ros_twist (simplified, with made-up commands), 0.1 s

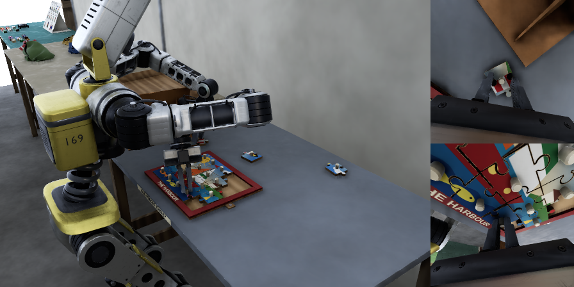R 209 -132 833, -17 -47 -87, 94 -34 0, 10. L 423 172 826, -13 23 -97, 88 47 -1, 34. Base. Camera -244 -1065 1486, 46 77 -44, 85 -53 -4

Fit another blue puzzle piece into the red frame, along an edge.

right_twist: {linear: {x: 0.001, y: -0.001, z: -0.006}, angular: {x: 0.00, y: 0.00, z: 0.00}}
right_gripper: {position: 0.000}
left_twist: {linear: {x: 0.000, y: 0.000, z: 0.000}, angular: {x: 0.00, y: 0.00, z: 0.00}}
left_gripper: {position: 0.034}
cmd_vel: {linear: {x: 0.000, y: 0.000}, angular: {z: 0.00}}
